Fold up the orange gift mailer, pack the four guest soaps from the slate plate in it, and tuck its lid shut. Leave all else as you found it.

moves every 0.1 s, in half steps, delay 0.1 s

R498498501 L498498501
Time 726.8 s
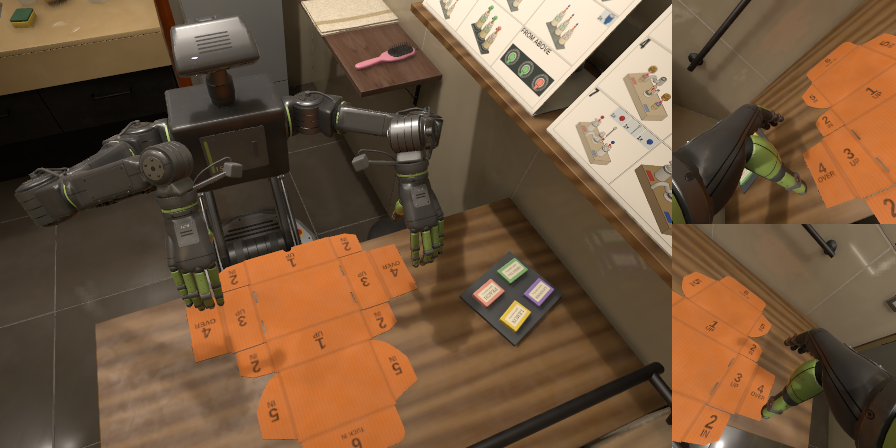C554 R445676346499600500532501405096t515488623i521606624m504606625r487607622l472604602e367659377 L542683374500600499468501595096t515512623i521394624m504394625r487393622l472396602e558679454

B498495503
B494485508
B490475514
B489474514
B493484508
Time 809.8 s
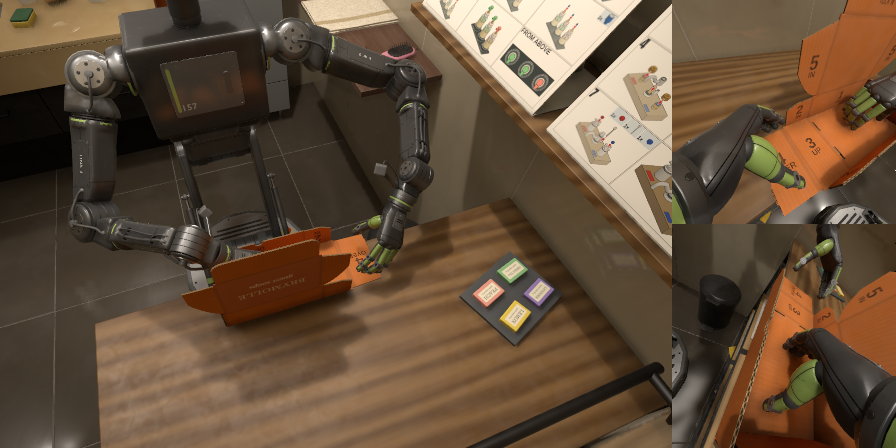C554 R458726372502600499599498516087t516496624i521597625m505597625r487598622l472598606e366698392 L520715386436576492488500599090t515506625i521401625m503401626r487400622l472400605e549668489

L490518454500502504500
Rt504506501m498497501 L464512469
L440506490499500498500
Rt503506501 L434502524501504491500
L442498547502506484500
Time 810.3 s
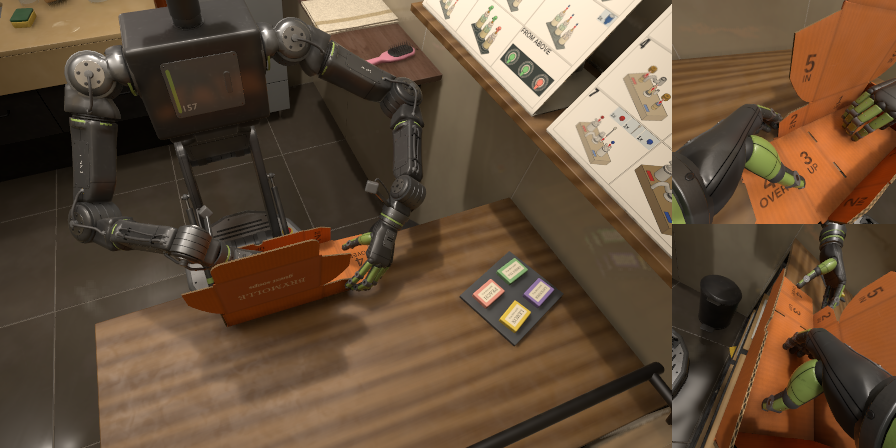C554 R458726372502600499599499517086t517496624i521597625m504597625r487598622l472598606e366697392 L512718378435575493490500599090t515506625i521400625m503401626r487400622l472400605e546675480

L433496538501504482500
Rt502506501 L432498519500502485500
Rt502507501 L489500522498492490500i501502501e508476520
Re499510513 L554502537496482495500
L573502542495476498500i501502501
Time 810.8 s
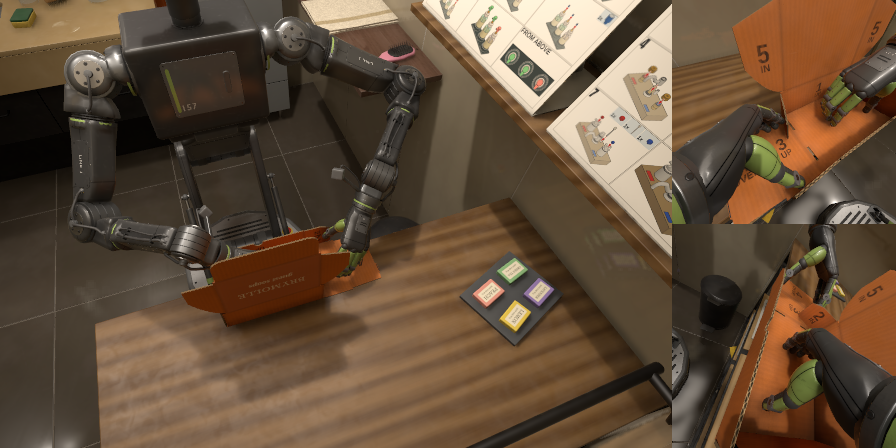C554 R457726372501600499599499517086t517496624i521597625m504598625r487598622l472598606e366697392 L504718387445583492488502599090t515505625i521400626m504401626r487400622l472400605e548670485

Rt501506501 L553500539497472497500i500501500m500499499
Rt501507501 L527492530496470495500t500495501i499502500m501500500
L508490525498466494500t500490502i499503501m501502500
Rm499496502 L491492515500464494500t500501500i500499500m500501500
Rt501507501 L480496504501464493500i500498499
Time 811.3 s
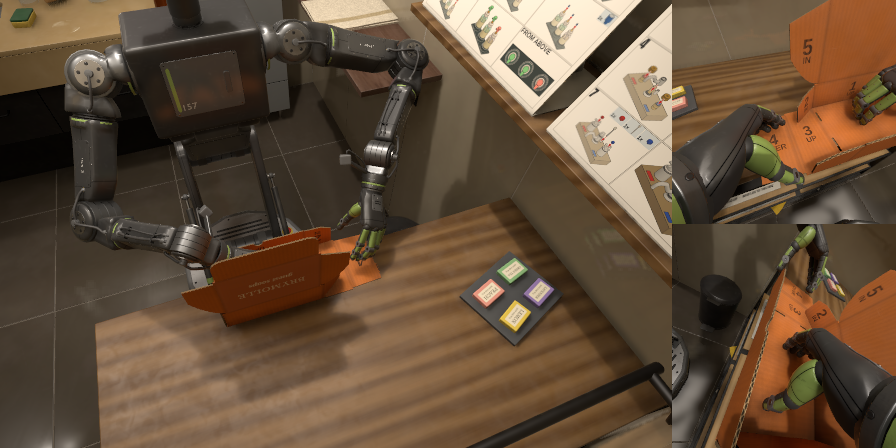C554 R457726372501600499599499516086t516496624i521597625m504598625r487598622l472598606e367698393 L513717396453585474461506592082t515499626i521403627m504401626r487400622l472400605e550660500

L468496491502468495500m500499500
L464496480502476495500
Rt501507501 L472498453504488494500
Rm500495501 L480500428506502493500
Rt500507501 L469502433511518495500
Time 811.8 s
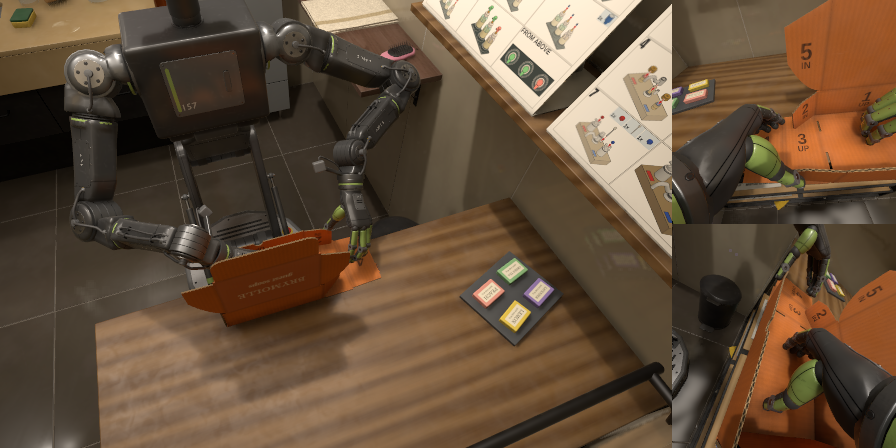C554 R457726372502600499599498516086t516496624i521597625m503598625r487598622l472598606e367698393 L506717389464587468443507582090t514506625i521401625m504401626r487400622l472400605e546673495

L450502451514528498500t501499500
L434502464512530497500
L425504470509526494500t503500500i500499500m500499500r500499500l500499500e481520432
L430502477505516491500t504501500e480520439
Rt499508501 L439502482504508490500t505508499i502497500m500494500r500494500l500496498
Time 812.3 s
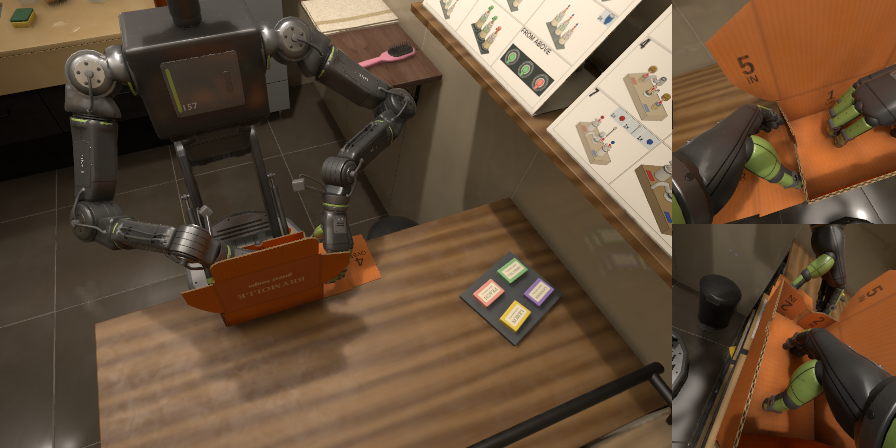C554 R458726372502600499599499516086t516496624i521597625m504597625r487598622l472598606e367698393 L493718379463592485463500593090t511505624i519400625m504400626r487400622l472400605e542680475

L454500486503504490500t507509498i503496499m500494499r500494500
L472498490501500493500t506510498i503493499m500495500
Rt499508501 L487496494500500496500t504507498i501494498
Rm499494502 Li500497500m501497500
Rt498508501 Lt502505498i499500500m501497499
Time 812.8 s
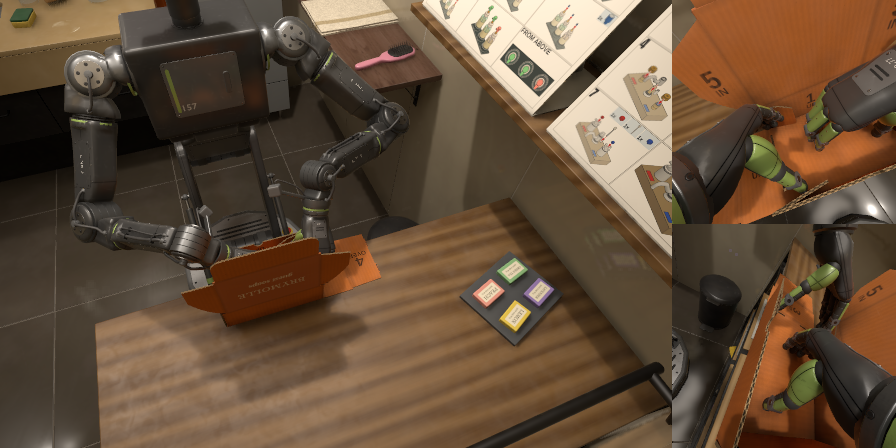C554 R457726372502600499599499516086t516496624i521597625m504598625r487598622l472598606e367698392 L484718376468594488466501594096t517511623i522394624m504395626r487394622l472396602e538684465

L498500501
Lt501506498
hold
Lt500507498
Le483526507
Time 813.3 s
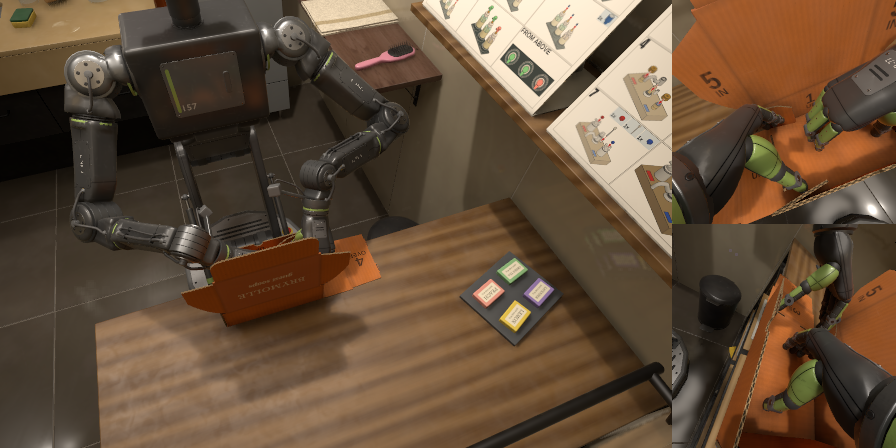C554 R457726372502600499599498516086t516496624i521597625m504598625r487598622l472598606e367698393 L484718376468594488466501594096t517511623i521398625m504394625r487394622l472396602e538684465

Rt497509501m500494501 L497500499e464552512
Rt497509502 Lt500507498m500497500e452562515
Lt500507498e447560513
Le442560511
Rt497509501m500494501 Lm501497499e435558509
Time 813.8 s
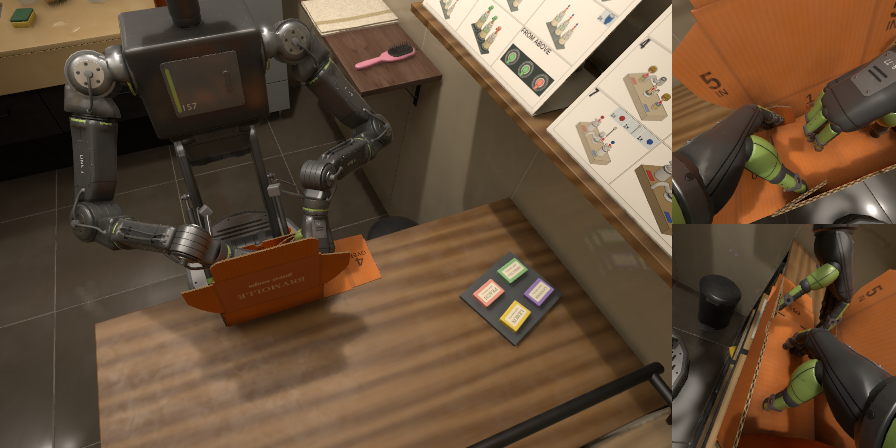C554 R457726372502600499599499516086t516496625i521597625m504597625r487598622l472598606e367698393 L484718376468594488466500594096t516512623i521398625m504394626r487394622l472396602e529696468

Rt499505501i500498501m500497501 L499498498500500500500t500507497e429556507
Rt499507501i500496501m500497500 Lt499507497e424552503
Rt499511501i500494501m500496500 Le418548499
Rt499513501i500494500 Le414542496
Le413534492
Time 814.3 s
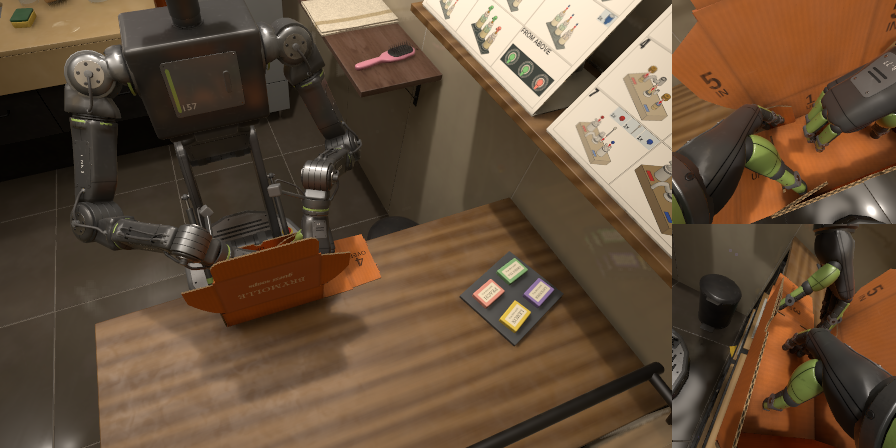C554 R457726372501600499599499516085t516497625i521595626m504598625r487598622l472598606e367698392 L484718376468594488465500594096t515512623i521398625m504394626r487394622l472396602e509710469

Rt499511502i500496501 Lm500497499e432522493
Rt499508501i500498501m500496501
Rt499506501m500497501
Rt499507501m500497501
Rt499509501i500497500m500496501
Rt499510501 Lt499500500i500501500m500502499r500503500l500503501
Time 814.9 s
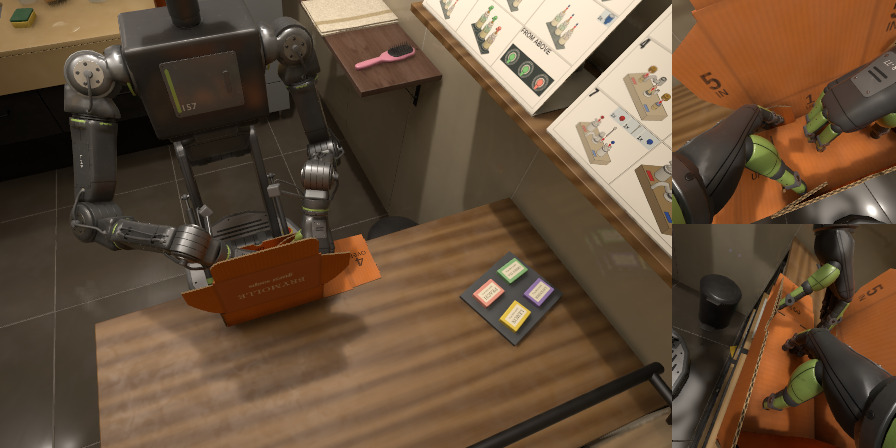C554 R457726372501600499599499516083t516497625i521594626m504597625r487598622l472598606e367698392 L484718376468594488465500594096t515512623i521398625m504394625r487394622l472396602e496715468

Ri500497500 L512498504t500491503i500502501m500501500r500504500
Rt499509501 L530498510t500480505i500506502m500504501
Rt499508501 L555498519499500507500t501473504i500509502m500506501
Rt499507500i500499500m500497500 L577498525499500518500t500481502i500507501
Rt499506500 L591496532498500527500t500492500m500502500
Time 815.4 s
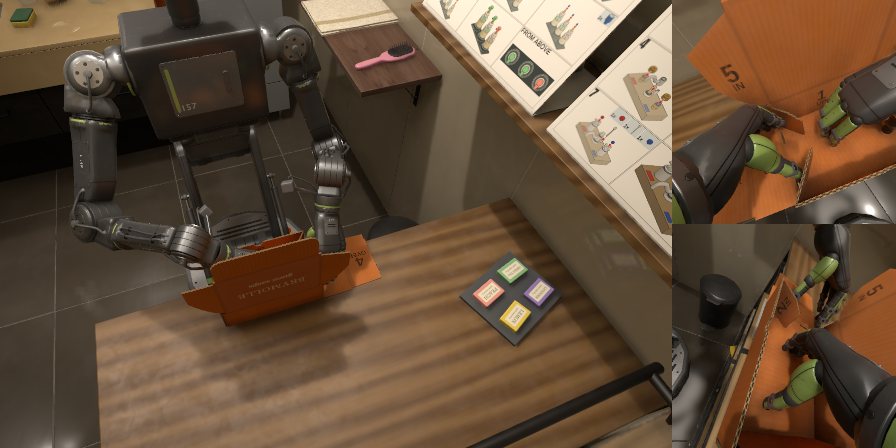C554 R457726372501600499599499516083t516497625i521593626m504598625r487598622l472598606e367698392 L492717379465593488466499594070t515489628i521408628m504400626r487398622l473402606e499714471

Rt499505500i499500500 L598492540497498529500t500501500
Rt499504501i500501500m500498501 L596490550495498530500t500506500i500495499e531492544
L588492562497498529500t500514499i500489498m500498500l499496498e522492545
Rt499503501i500502500 L566494568497498529500t500520497i500485497m500496500r500499500
Rt499502500m500499501 L544496571498498527500t500518496i500487497m500496499r500498500l499495498
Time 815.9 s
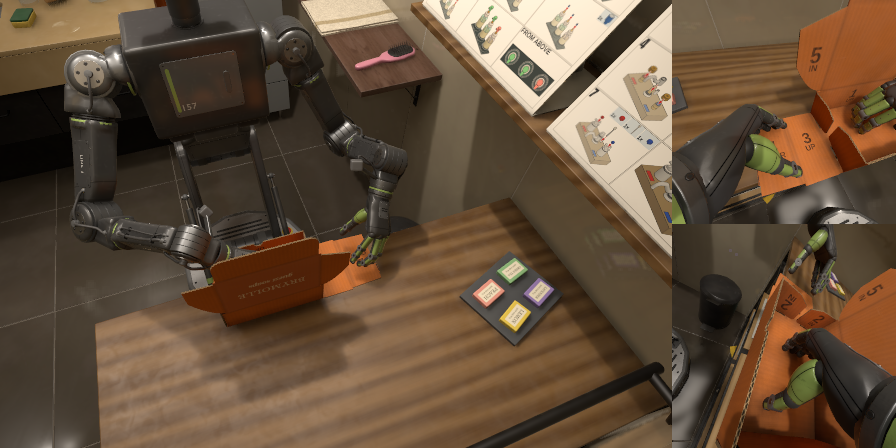C554 R457726372501600499599499516083t516497625i521593626m504598625r487598622l472598606e367698392 L516715393441579484465493593077t515495627i521406628m504400626r487398622l473401605e508712482

L518504581498496522500
Rt499501500i500503500 L495510595499494518500m500498500
L482518600500494517500t500502499m500499500r500499500
L479522597500492517500e435508580
L481530575499490520500t500501500e431508558
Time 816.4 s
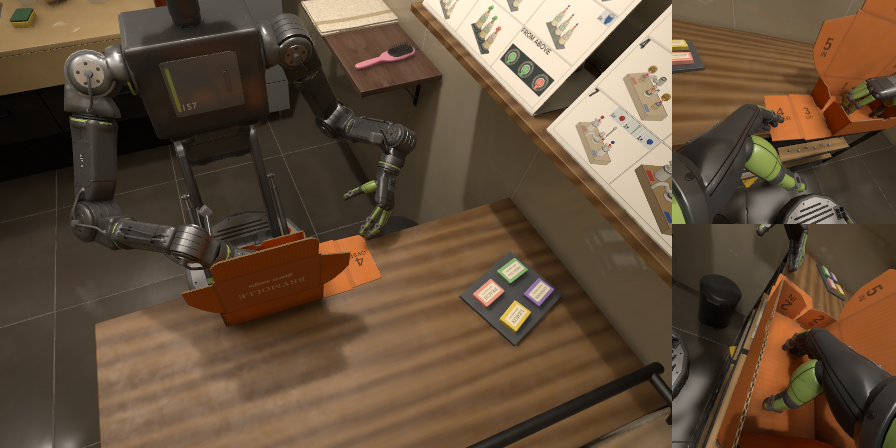C554 R457726372501600499599499516085t516496624i521595626m504597625r487598622l472598606e367698392 L518717418428566479462488592096t515510623i521397625m504396625r487395622l472397603e502713502

L483540544498488522500
L485556517495486526500
L483570505494484528500e453502523
L487552499495488519500e477496522
L495522498
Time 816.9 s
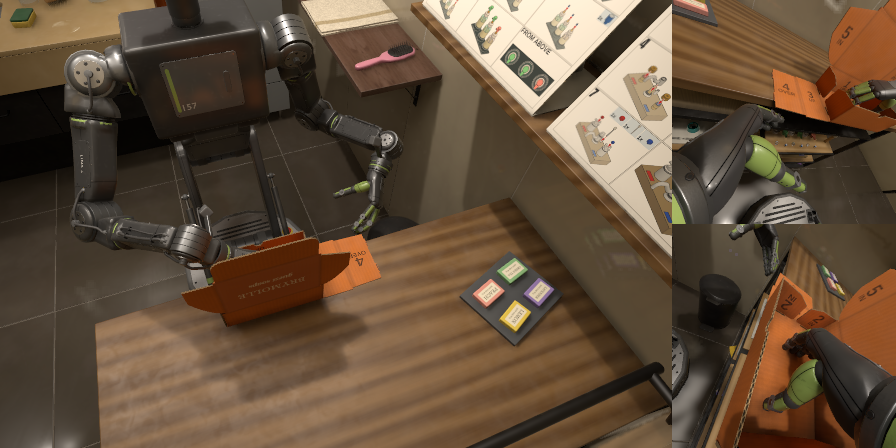C554 R457726372501600499599499515085t516496624i521596626m504597625r487598622l472598606e367698392 L513730427419548466454483587096t515511624i521397625m504396625r487395622l472397603e486715513

hold
hold
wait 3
L500500496
hold
L501500497
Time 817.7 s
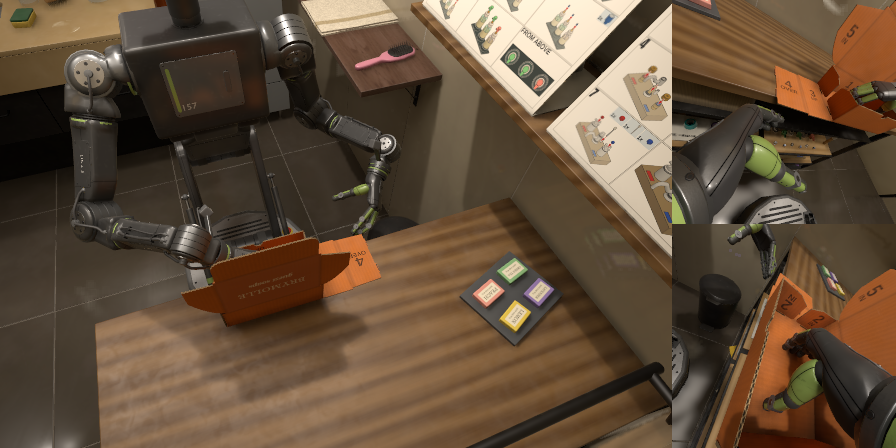C554 R457726372501600499599499515085t516496624i521596626m504597625r487598622l472598606e367698392 L513731426419547465453483587096t515510624i521397625m504396625r487395622l472397603e485714514

hold
L499500498501500502500
L496502491
L493510477500496500500
L491512467e503500497
L499504466e522496502
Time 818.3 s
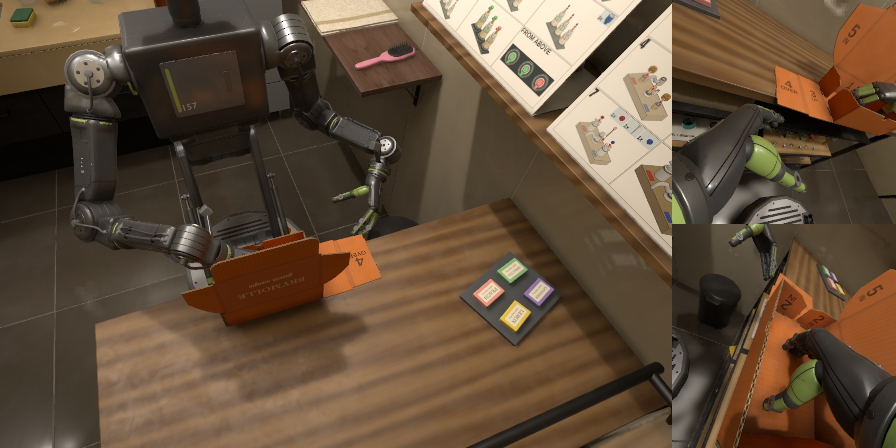C554 R457726372501600499599499515085t516496624i521596626m504597625r487598622l472598606e367698392 L512733424419546465452483586096t515510624i521397625m504396625r487395622l472397603e484715513

L508486473e531496496
Rt499502500 L512462487500506500500
L511448495499518498500
L514454497500528496500i501499500
L515464494497534493500r500501500
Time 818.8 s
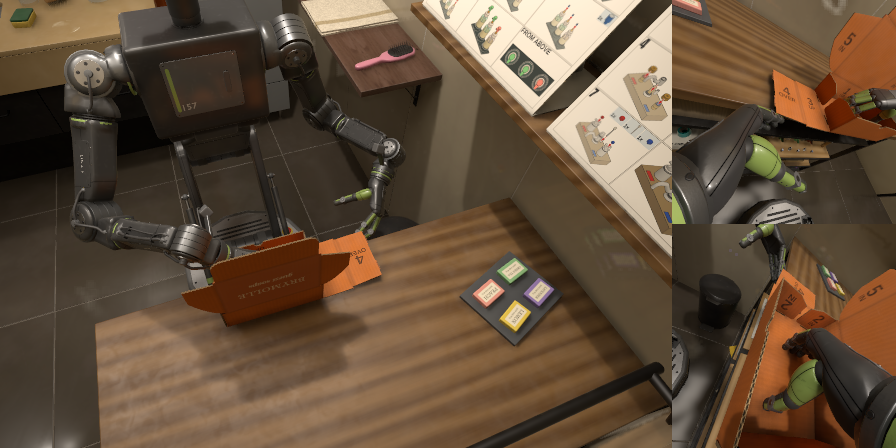C554 R457726372501600499599499515085t516496624i521596626m504597625r487598622l472598606e367698392 L514727420417547469457483589096t515510624i520397625m504396625r487395622l472397603e494713511

L511468491494536491500
L507470484494536490500t500497501i500503500m500504500r500504500l500501501
Rt499501501 L506470478490534487500
L507470474488532486500t500494501m500505500r500504500l500505503
L506472472487530484500m500504500r500504500
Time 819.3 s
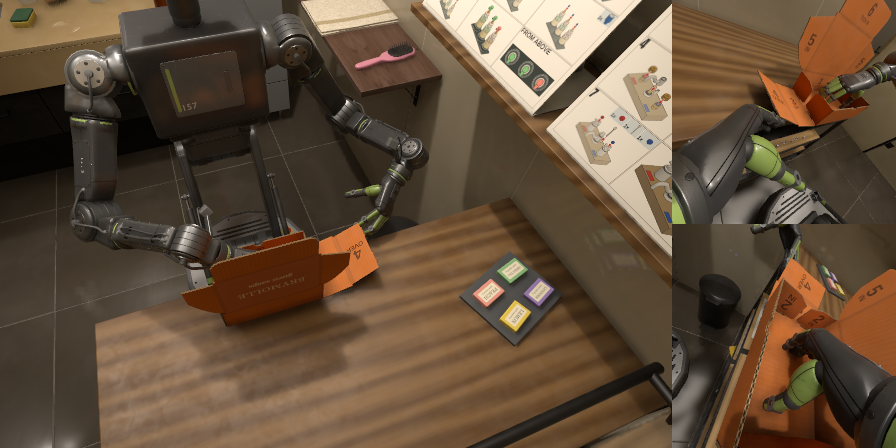C554 R457726372501600499599499515085t516496624i521596626m504597625r487598622l472598606e367698393 L517718418416553494487491599092t515508624i520403627m504399625r487398622l472398604e511709503

Rt499504500i500499500 L504474473487528484500t500496500i501496498m500505500r500504500l500504502
Rt499508501i500497500m500498501 L501478476485528484500t500497499i501494498r500504500
Rt500510501i500496500 L499480477485530484500t500495501i501495499l500502501
Rt499509501i500497500 L497480476483530485500t500482501i500503500m500505500r500502500
Rt499506501i500499500m500498501 L495480476483528485500t500477501i500507501m500507500r500502500l500502501
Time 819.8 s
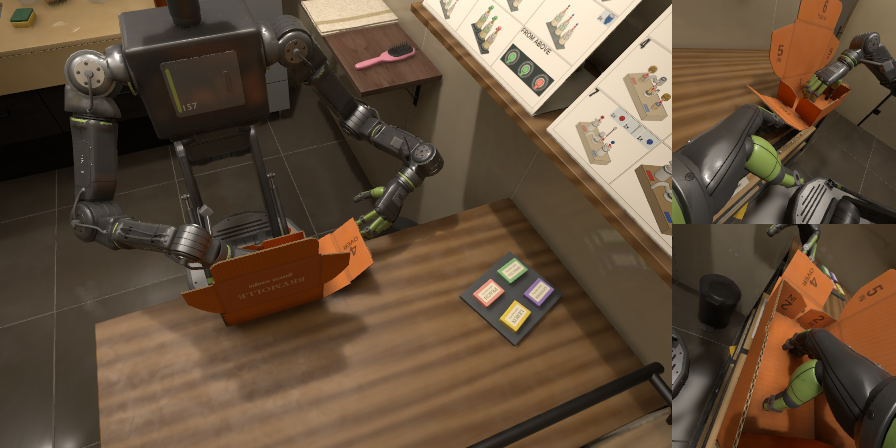C554 R457726372501600499599499515084t516496625i521595626m504597625r487598622l472598606e367698392 L518712412425565509514503599081t515501625i521405627m504405625r488404622l472403606e521705491

Rt499505500 L493482477483528485500t501469497i500514501m500509500r500502500
Rt499504500i500501500m500499500 L493482477481528486500t501481496i500510499m500508499r500503500l500502501e521482466
Rt499503500m500499501 L490482476481526486500t499515499i501498497m500502500r500507500l501506502
L489482474480526487500t499526501i501491497m500495501r500503500l500502501
Rt499502501i500501500m500499501 L487482473478526487500i501489497m500494501e517482474
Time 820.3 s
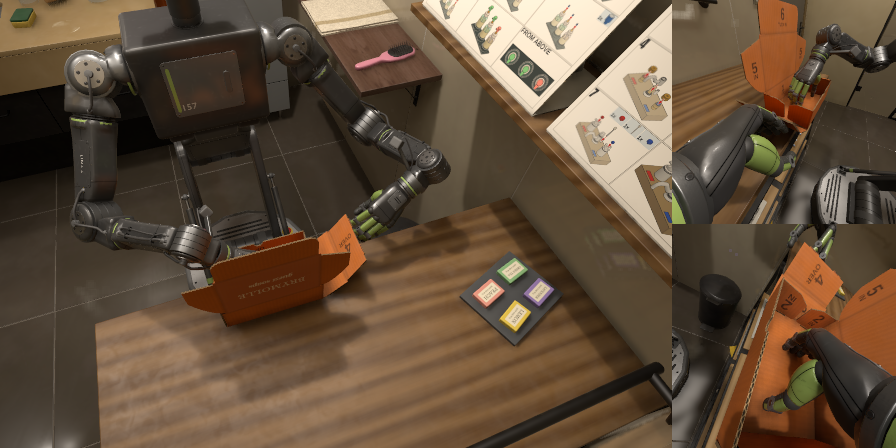C554 R457726372501600499599499516085t516496624i521595626m504597624r487598622l472598606e367698392 L517708406438577515541515590042t516474624i520418627m504415625r488409622l472407608e526701481

L485482474478524487500t500508500i501494498m500498500r500500499l499500500e520478479
L483484474478524487500r500501500l500501500e512486476
L481484473476524488500t500498500i500503501r500502500l500502501
Ri500502500 L479484474476524488500t500493500i500507501m500501500
Rt499501500 L478484477476522488500t500487500i499510501m500503500r500502500l500502501
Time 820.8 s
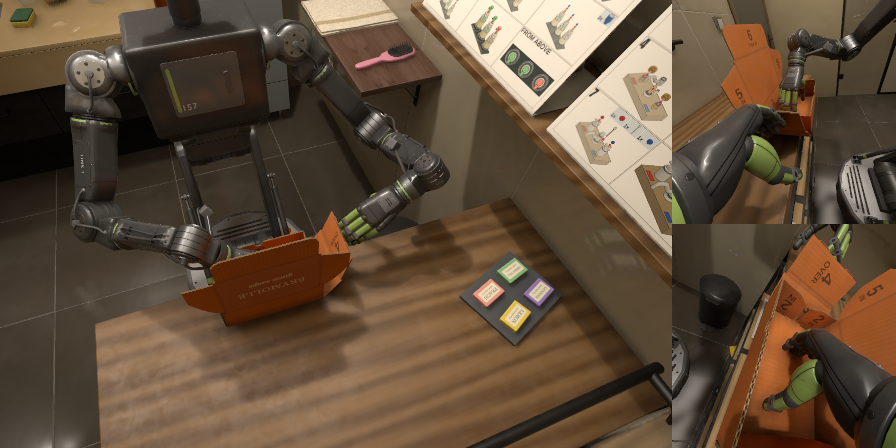C554 R457726372501600499599499516085t516496625i521595626m504597625r487598622l472598606e367698392 L514704399451586511563526573069t515495625i521410624m504411625r488411622l472409609e529697473

Rt499502500 L476486477474522489500t501480498i499512500m500506499
Rt499503500i500501500 L475488476472522490500t501485498i500509500m500506499r500503500l501503500
L471490475472520490500t500508500i500496500m500501500l500500499
Rt499502501 L469490476470518490500t499513501i500494500m500500501r500504500l500503500
L467490477468518491500t499511501i500495500
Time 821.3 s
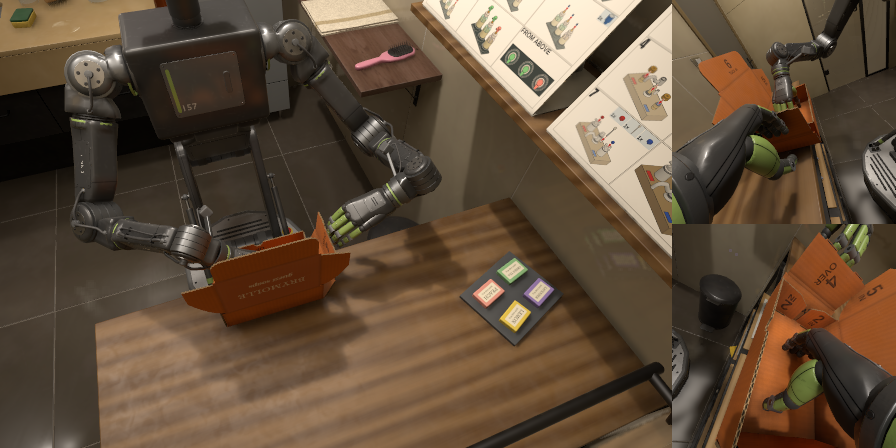C554 R457726372501600499599499516085t516496624i521595626m504597625r487598622l472598606e367698392 L508701392462592498579534551042t516478624i521423625m504419625r488415622l473413609e527696466

Rt499502500 L470492480474516493500
Rt499503500 L482494488l500501500
Rt499508501i500498500m500498501
Rt499506501i500499500
Rt499505501m500499501 Lm500498500
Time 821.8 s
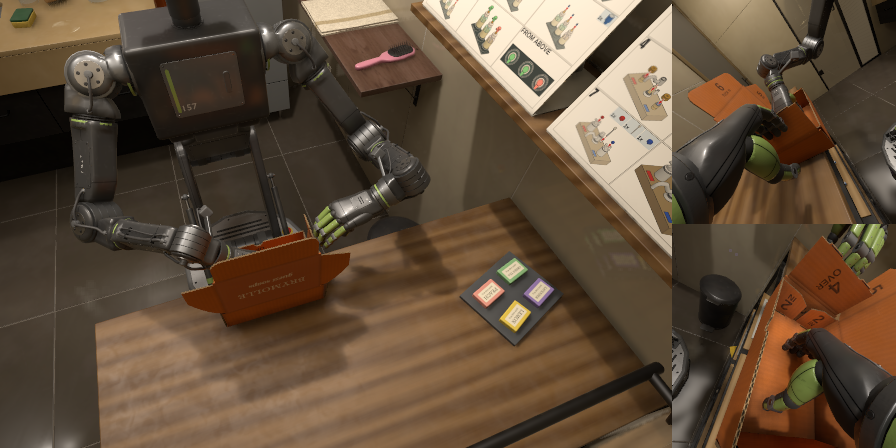C554 R457726372501600499599499516084t516496624i521595626m504597625r487598622l472598606e367698392 L503700388465593485586537536055t515489625i521418625m504419625r488417622l472415609e525697463

Rt499504501i500501500 L497500499500500500500
Rt499503501
Rt499502500 L494498496502500495500t500498500i500501500m500501500r500501500l500501500
Rt499505500i499500500 L485498489506502483500t500493500i500504500m500502500
Rt499507501i500498500m500498501 L472498483510504472500t501488499i500506500m500504500r500502500l500502500
Rt499506501i500499500 L460500482511504469500t500500499i500501500m500501500
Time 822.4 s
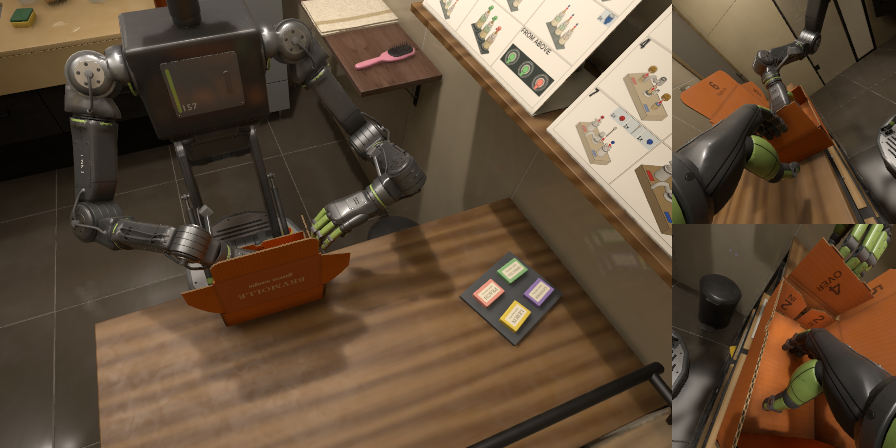C554 R457726372501600499599499516085t516496624i521595626m504597625r487598622l472598606e367698392 L501700387473596488589529536050t515485625i521420625m504420625r488418622l472416609e525696462

Rt499505501m500499501 L456504481511502469500t500504500i500499500
Rt499504501i500501500 L451512481511500469500r500501500l500501500e500478463
Rt499503500 L455522484513500469500t500501500i500501500m500499500r500501500l500501500e504476468
L467528488511500469500r500501500e497482471
Rt499504500 L479532491509500475500t500499500r500501500l500501500
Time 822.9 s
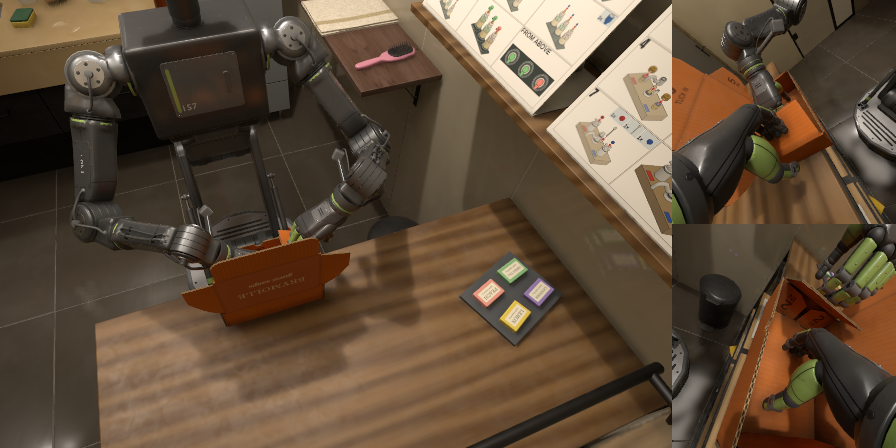C554 R457726372501600499599499516085t516496624i521595626m504597625r487598622l472598606e367698392 L491703383501600500593499536049t515485624i521422625m504421625r488420622l473418609e526691452

Rt499503501 L490534496m500501500
L497532499t500498500i500501500r500502500l500502500
Rt499502501 L500532500499500503500t500493500i500503500m500501500
Rt499502500 L500536500500500504500t501486498i500505500m500502500r500504500l500504500
Rt499505500i500499500 L499536498501500502500t502477495i500511498m500505499
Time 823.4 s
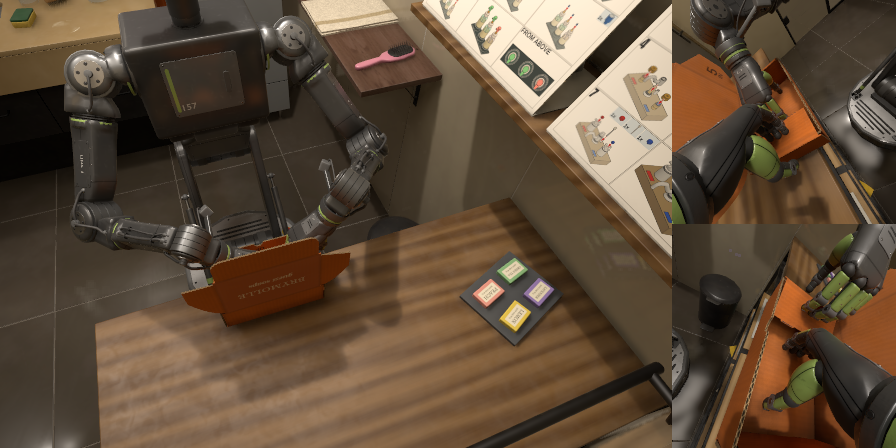C554 R457726372501600499599499515085t516497625i521595626m504597625r487598622l472598606e367698392 L489711382508600502593491536041t515481624i521425625m504424624r488422622l473420609e524691451

Rt499506501m500498501 L497534497503500492500t502479495i500512498m500507500r500507500l500506500
Rt499505501 L491534495507500480500t500490498i500506499m500504500r500506500l500506500
Rt499504501m500499501 L487530494510500477500t500488497i500506500m500504500r500507500l500507500
Rt499503500i500501500 Lt501485496i500504500m500504500r500506500l500506500
Lt501482494i500505499m500505499
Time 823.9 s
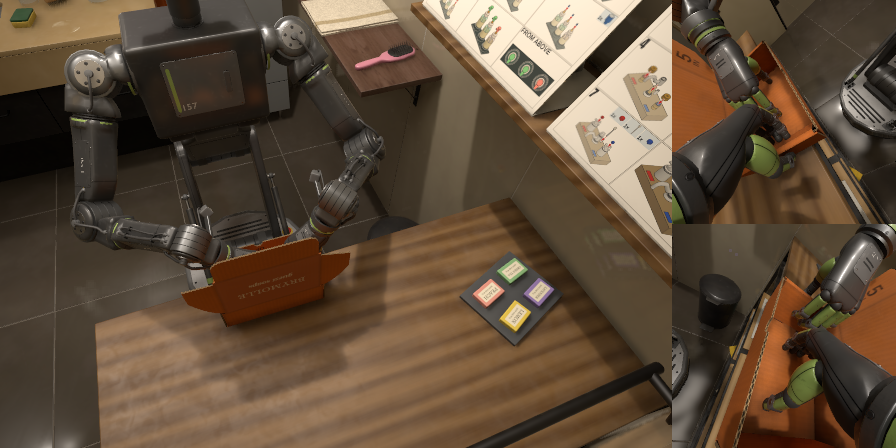C554 R457726372501600499599499515085t516496625i521595626m504597625r487598622l472598606e367698392 L489718381520598508591478536021t516470623i521436624m504431624r488431622l473429609e522692449

L495506498t502480493i500505499m500505499r500504500l500504500
Rt499502501 Lt502478493i499506499
L497504499r500502500
L503502501500500504500t502477492i500507499
Rt499503500 L508502503497500508500t503474491i500509498m500505499r500504499l500502500
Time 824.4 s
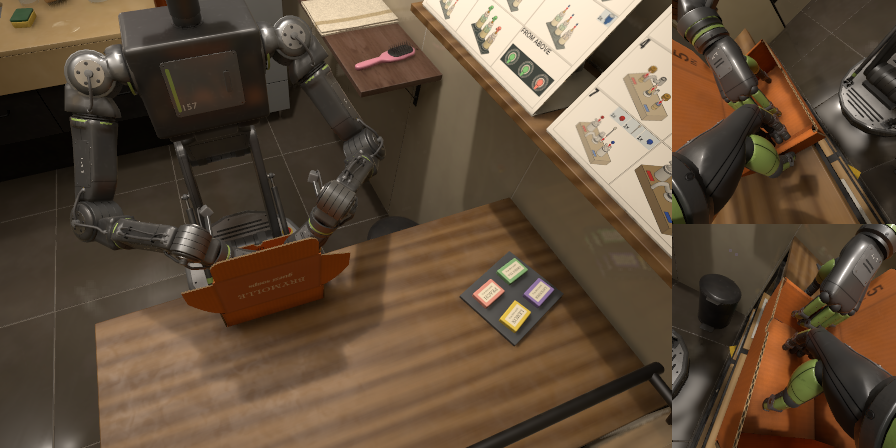C554 R457726372501600499599499515085t516496625i521595626m504597625r487598622l472598606e367698392 L489718382520598508591478535019t516469623i520437624m504434624r488435622l473434609e522692449

Rt499506500i500499500m500499501 L512500504497500510500t503474490i500512497m500507498l500503500
Rt499508501i500498501m500498501 L514500503499500507500t503474490i499514496m500509498r500505498
Rt499506501i500498500 Lt503474489i499516495m500510497r500506498l500502500
Rt499505501i500499500m500498501 Lt503474489i499518494m500511496
hold
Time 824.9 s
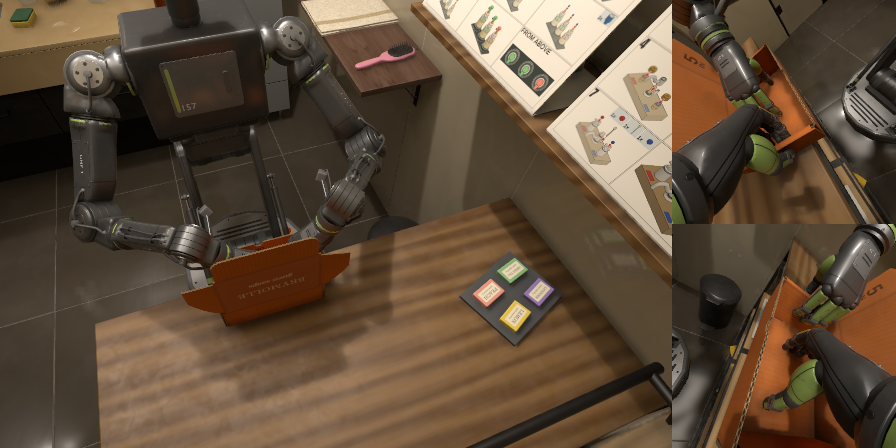C554 R457726372501600499599499515084t516497625i521595626m504598625r487598622l472598606e367698392 L490717382514599505592485535016t516465623i521435625m504433625r487435622l473437609e523692451

Rt499503500 L507502501500498500500t503472488i500519494m501512496r501506498
hold
Rt499502500i500501500m500498501
L505502502
Rt499501501
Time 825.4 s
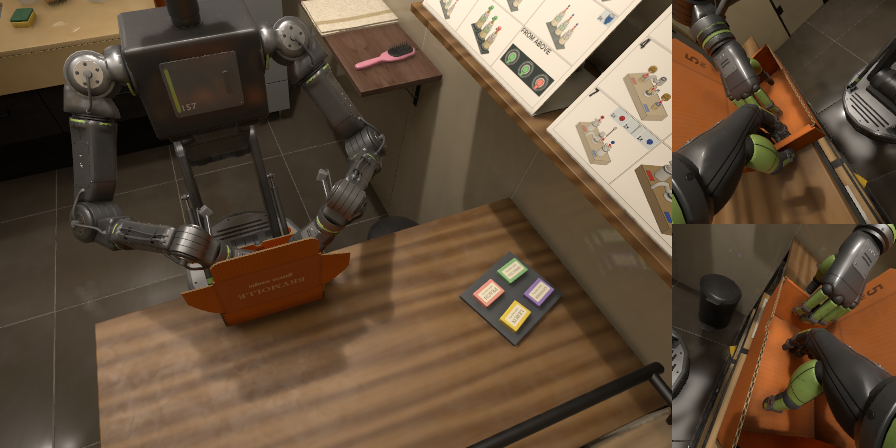C554 R457726372501600499599499516085t516497624i521595626m504598625r487598622l472598606e367698392 L491717382514599505592485536012t516464623i522437625m505436625r488436621l473438609e523692452

Rm500499501 Lt503472487i498518494m500511496l500503500
Li498516494r500504499l500504500
Rt499503500 Lt503476489i498516494m500509497
Rt499508501i500498500m500499501 L497500499499500503500t503478489m500508497
Rt499509501i500497500m500498501 L499498498498500505500t502480491i500513495m500507497l500502499
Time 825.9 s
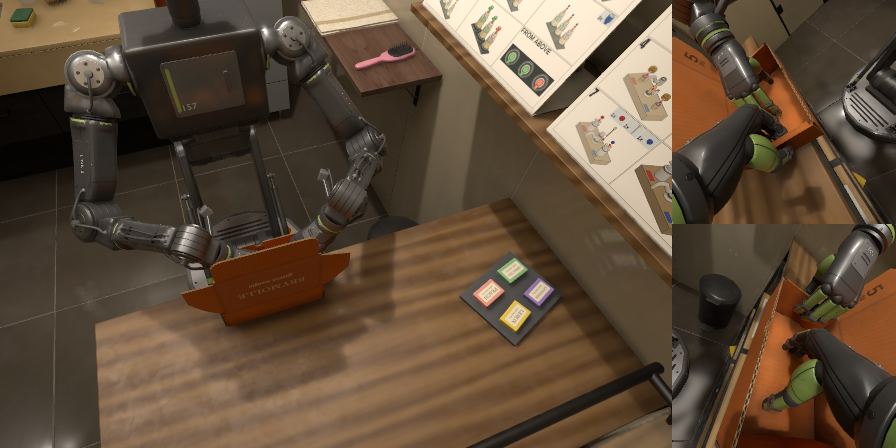C554 R457726372501600499599499516085t516496625i521596626m505597625r487598622l472598606e367698392 L491718382514599505592485536004t516460622i520441625m504440624r488440621l472441610e524692452

Rt499508501i500498500 L499498498498500505500t501490496i500506498m500503499r500501500l500501500
Rt499506501m499499501 L499498498498500505500t500500499i500499500m500499500r500499500l500499500
Rt499505500i499500500 L497498499498500505500t500502500i500497500m500497500r500497500l500497500
Rt499504500 L497496499496500506500t500503500i500495500m500495500r500495500
Rt499503500i500501500 L502470495496500510500t500502500r500497500l500495500
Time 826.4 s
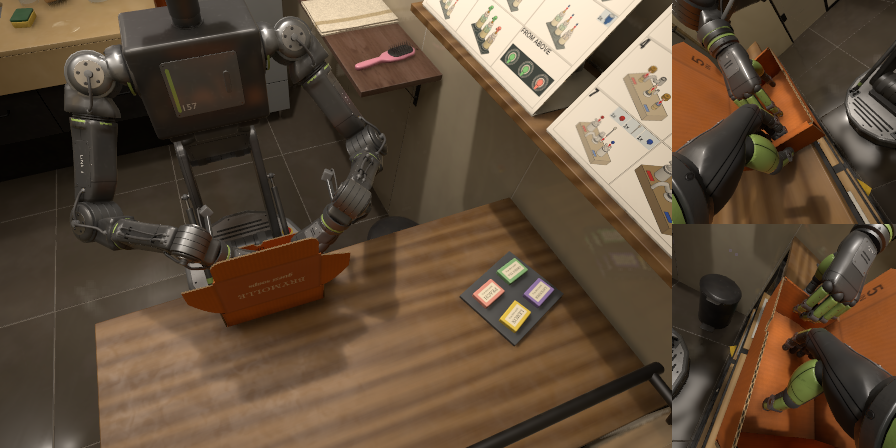C554 R457726372501600499599499516085t516496624i521595626m504597624r487598622l472598606e367698392 L491717382509600503593491535010t516464622i521439625m504438624r488438621l472439609e524693453

L508438488495500515500i500498500m500499500
Rt499502501m500499501 L518436491496500512500
L528460500t500503500i500499500m500500501r500499500l500495500
L523488504t500506502m500499501
L509508501t499506502i500498501m500498501r500498501
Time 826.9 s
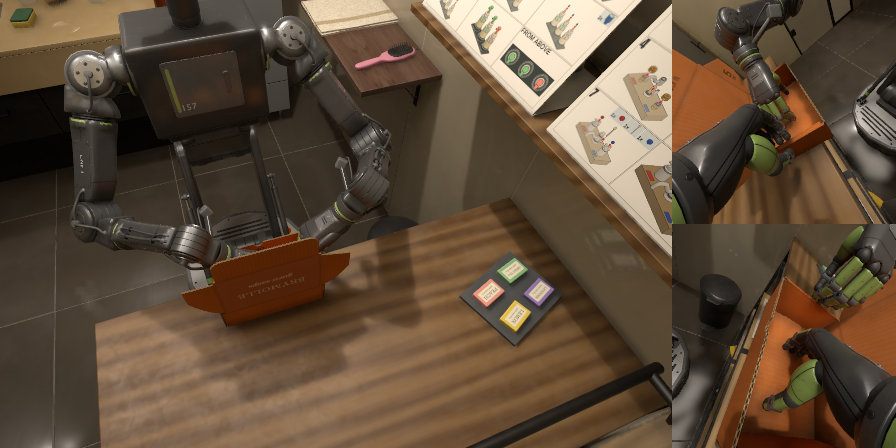C554 R457726372501600499599499516085t516496625i521596626m504597624r487598622l472598606e367698392 L495706381500600500593500536015t516466622i521436625m504436625r488435621l472433609e526690452

L500518500500500500500t499505501
Rt499503500 L497520499
Rt499504500 L498528501
Ri500499500 L500536500i501496501m500498500
Rt500503500 L503536501
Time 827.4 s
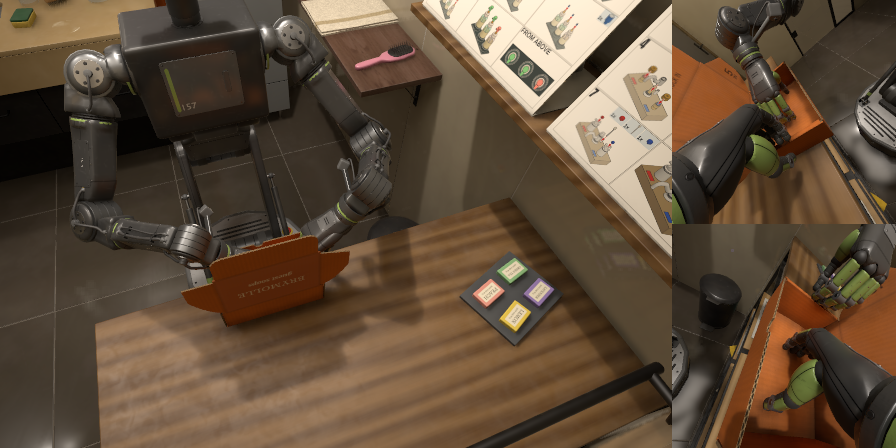C554 R457726372501600499599499515085t515497624i521596626m504598624r487598622l472598606e367698392 L495707381499600498593502536020t515472624i521438624m504436624r488433622l472431609e526690453

Rt500502501 L503534501i501493502m499496501
Ri500501500 L505512502m499495502
Rt500501500 L505482502i500491503
Rm500499501 L503474501i500492503m500496502
Rt499502500 L500480500i500499501m500500501
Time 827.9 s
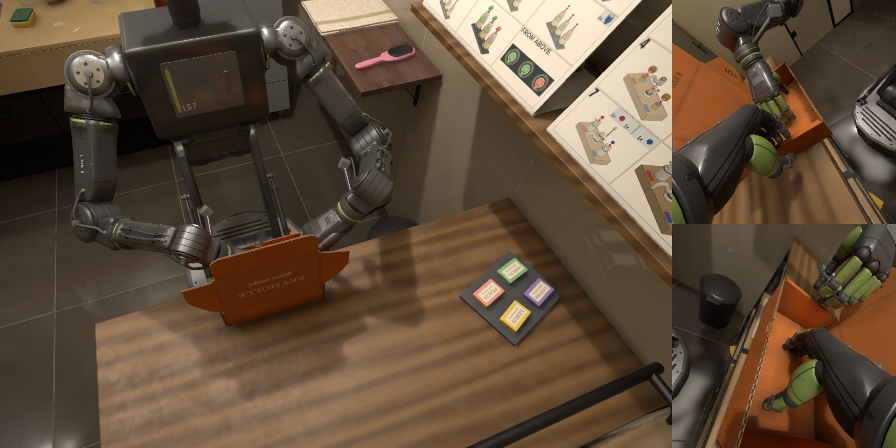C554 R457726372501600499599499516085t516496624i521596626m504597624r487598622l472598606e367698392 L496705381499600500593501536026t515472624i521431626m504432625r488433622l472431609e527690453

L498494501i500503500m500502500
Li500504499
Li500503499
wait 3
Rt499502500
L498498501
hold
L498500501
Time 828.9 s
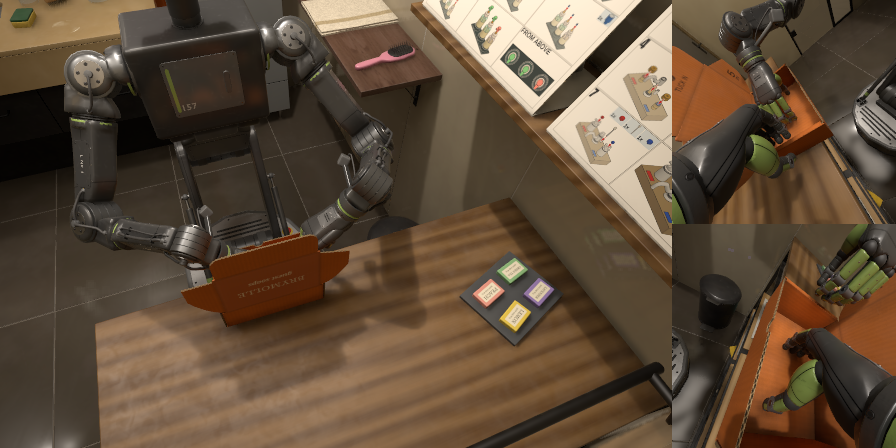C554 R457726372501600499599499516086t516496624i521596626m504597624r487598622l472598606e367698392 L496704381500600500593500536024t515472624i521434626m504433626r488433622l472431609e527689452

hold
hold
L514492514508486503500t500505501i500495500m500496500r500495500l500495500
L530486527514474507500t500507501i500494500m500494500r500493500l500494500
L535484529516470508500t500508501i500493500m500493500r500493500l500493500
L535486523516470508500t500504500l500496500
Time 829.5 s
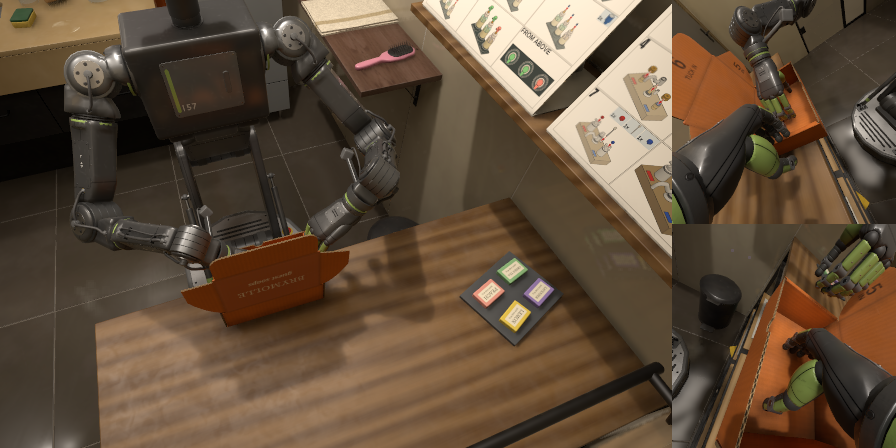C554 R457726372501600499599499516086t516496624i521596626m504597624r487598622l472598606e367698392 L500702385496600506588501547033t515477625i521429626m504429626r488428622l472426609e529689455

L536488515517470510500t500505500i500495500m500495500r500496500l500496500
L539488510517470510500r500497500l500497500
L542490507515472511500t500505500i500496500m500496500r500495500l500496500
L542490507514472514500t500504500i500496500m500496500r500496500l500496500
L542492507514470514500t500504500i500496500r500496500l500496500
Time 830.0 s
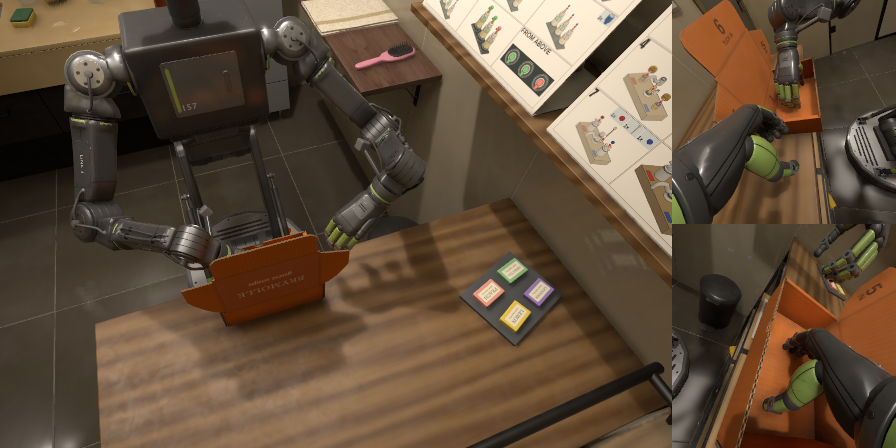C554 R457726372501600499599499516086t516496624i521596626m504597624r487598622l472598606e367698393 L510699390482597518572500569047t515484625i521422626m503422626r487422622l472420609e533687461

L538490504514470514500t501504500i500496500m501497500r500497500l500496500
L533490502513472516500i500498500
L530492499511472517500l500499500
L521492494510470515500
L513490488510470515500
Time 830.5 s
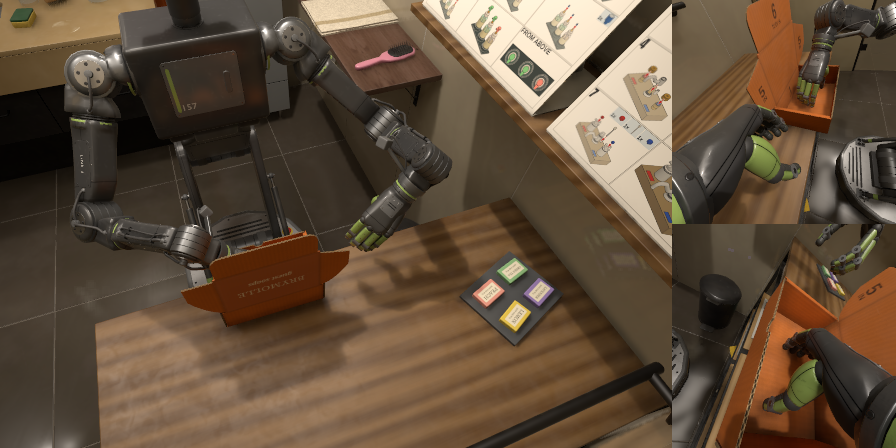C554 R457726372501600499599499516086t516496624i521596626m504597624r487598622l472598606e367698393 L519697391462590521550501587055t515489625i521418626m504419626r487418622l472415609e536686465

L510488481509472516500
L508488473508472519500
L508486462506470519500
L509486453506470519500
L509486447505470517500
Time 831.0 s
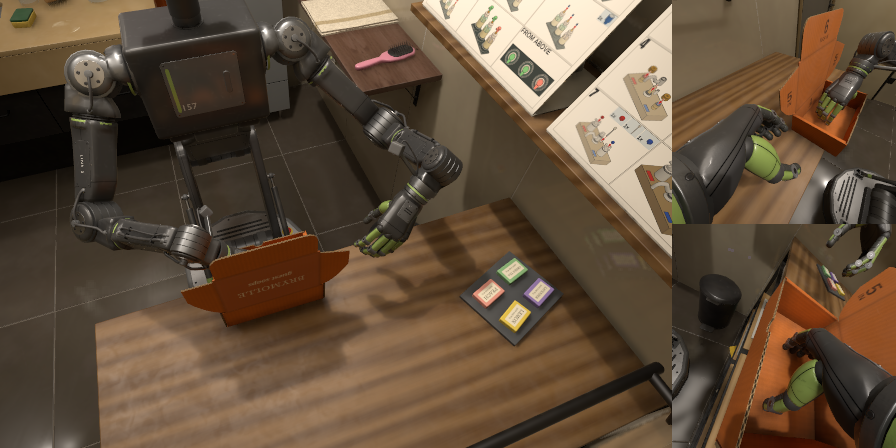C554 R457726372501600499599499516086t516496624i521596626m504597624r487598622l472598606e367698393 L521693383443581514524501597055t515489625i521418626m504419626r487418622l472415609e535687464

L506488441503470518500
L505488438501470519500
L504490436501470519500
L502492435500470517500
L492496438500470515500
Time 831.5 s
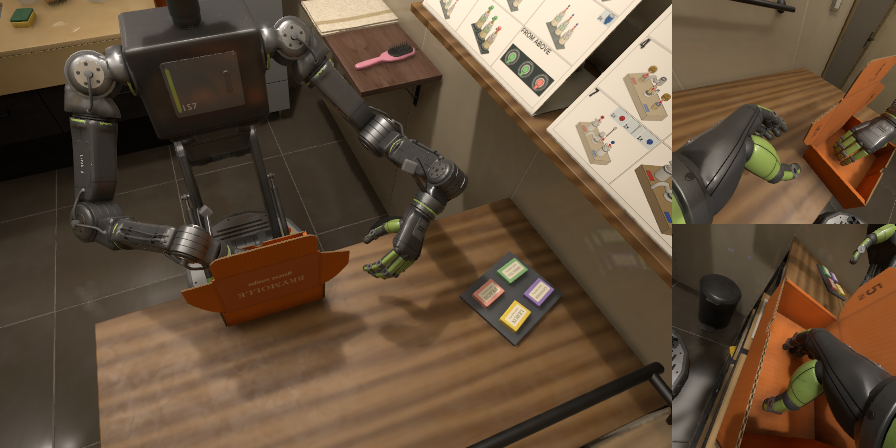C554 R457726372501600499599499516086t516496624i521596626m504597624r487598622l472598606e367698393 L523690367427568497496500600055t515489625i521418626m504419626r487418622l472415609e532687456

L465498441498474512500
L440498453497480510500
L437500493
L446500537e485538538
L443502557t505497500
